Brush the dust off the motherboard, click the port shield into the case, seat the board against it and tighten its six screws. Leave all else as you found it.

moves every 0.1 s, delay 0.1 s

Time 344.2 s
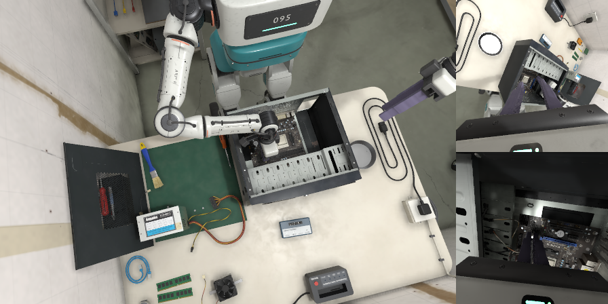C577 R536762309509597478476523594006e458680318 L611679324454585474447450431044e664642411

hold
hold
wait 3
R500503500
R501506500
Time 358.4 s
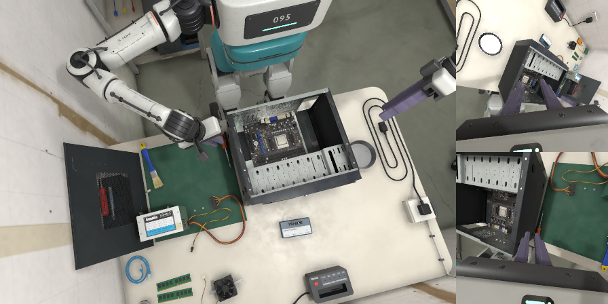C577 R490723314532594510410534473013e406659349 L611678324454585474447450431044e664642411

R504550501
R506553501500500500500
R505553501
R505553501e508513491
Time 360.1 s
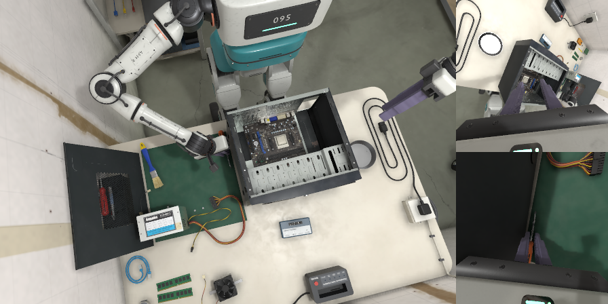C577 R496769316533594509409534474013e414674341 L611678324454585474447450431044e664642411

R503510501
R502506501
R501502500
hold
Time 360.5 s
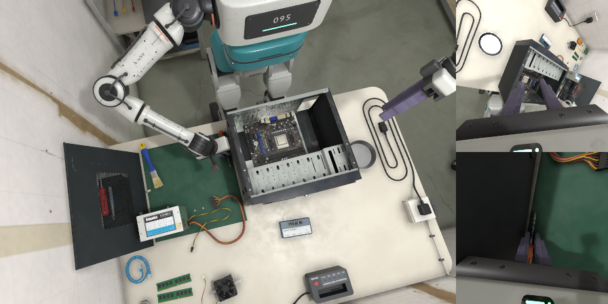C577 R497771316533594509409534475013e415675341 L611678324454585474447450431044e664642411

hold
R500500500500500500487
hold
hold
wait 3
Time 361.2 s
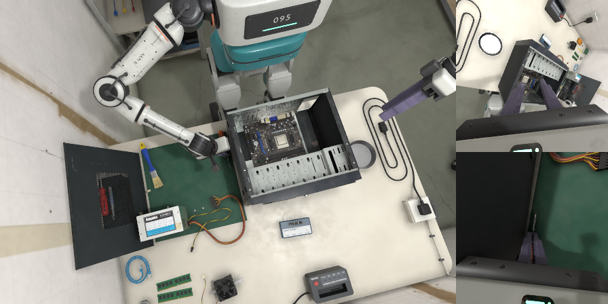C577 R497771316533594509409534475004e415675341 L611678324454585474447450431044e664642411

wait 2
R492479496 L482492496
R485458492 L465485492
R486450490 L457482491
R492450490 L458482490e489480476
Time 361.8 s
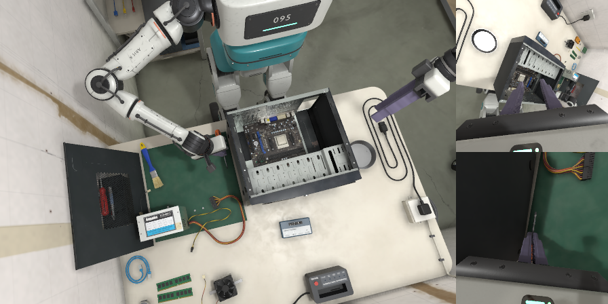C577 R493757313533594509409534475004e410669344 L599673321454585474447450431044e662638404

R498449488 L459482490500500501500
R501449487 L459482491
R502449487e501486496 L459482490
R502449488e503485494 L461486490
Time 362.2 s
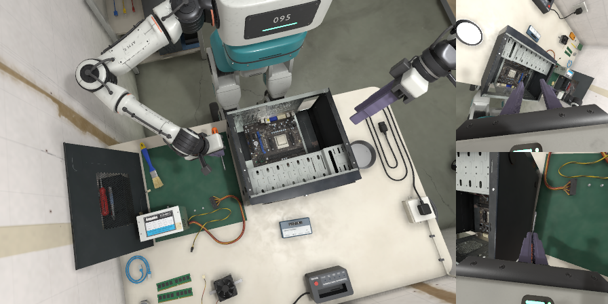C577 R492734307533594509409534475004e409663344 L581665317454585474447450431044e655629392

R503451488e506486491 L465500490
R505455489502501500500 L472513490
R510463492504504500500 L484515493
R514472495507506499500 L493509497
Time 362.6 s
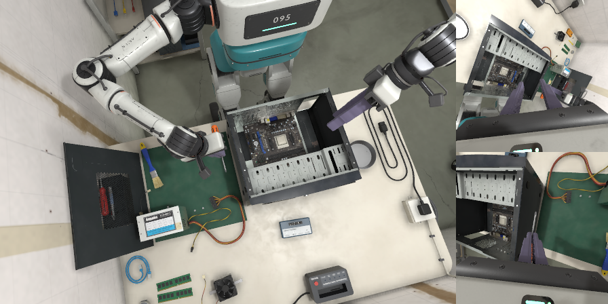C577 R495715303533594511409535478004e413658340 L568668313454585474447450431044e650626384

R519482498510509499500
R522490500512511499500 L500501499
R525493501512512499500
R525493502513512498500
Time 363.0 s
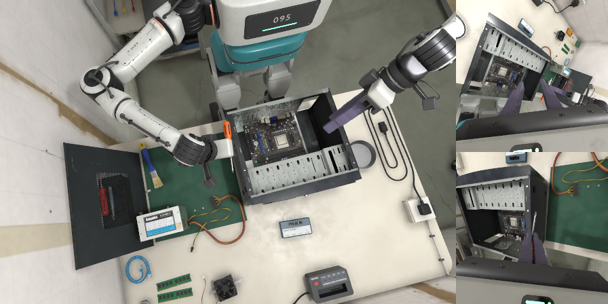C577 R504709303537591521407538499004e420657333 L568669312454585474448450431044e650627384

R525494503513512498500e515499487
R525494502513513499500e516498487
R526494501513513499500e514499489
R526494502513512498500e514502490
